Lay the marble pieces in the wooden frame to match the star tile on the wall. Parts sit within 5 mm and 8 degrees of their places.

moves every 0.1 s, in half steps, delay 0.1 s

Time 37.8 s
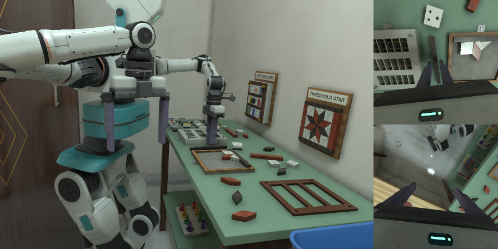C514 R472557406500600500583500556128e408506369 L532591527500600500534500406025e521505599

L500500500
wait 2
L500516500
L500530500
L500528500
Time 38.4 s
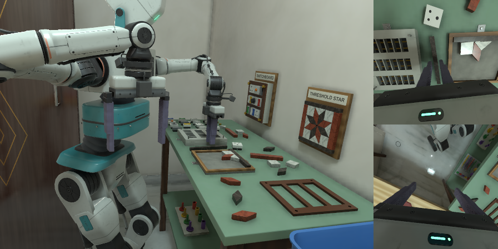C514 R472557406500600500583500556128e408506369 L532592527500600500534500406025e522506599

L500516500500500500475
L500508500
hold
hold
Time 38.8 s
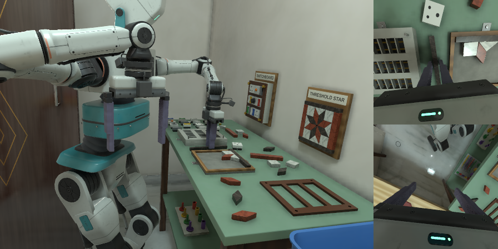C514 R472557406500600500583500556128e408506369 L532596527500600500534500406015e522508598

L500498500
L500488500
L502476499
L500462500
